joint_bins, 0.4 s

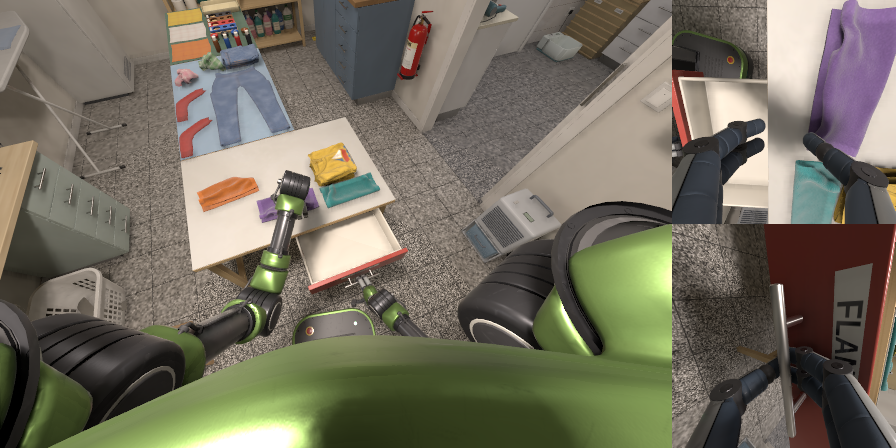R joints -28 -35 97 -4 -51 18, 297 -147 720, 76 17 -62, 61 14 78, 0, tips 0 -3 143, 12 2 144, -12 2 144. L joints -23 11 100 -20 -78 -149, 554 58 941, -3 0 -100, 99 17 -3, 41, tips 0 29 145, 12 -28 147, -12 -28 147. Torso joints 698. Base. Head -9 63. Camera 97 -11 1683, 45 -7 -89, -15 -99 0

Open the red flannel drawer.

125 125 131 130 125 130 0 128 128 128 128 128 128 128 128 128 128 128 128 128 128 128 82 128 128 128 128 128 128 128 128 128 128 128 128 128 128 128
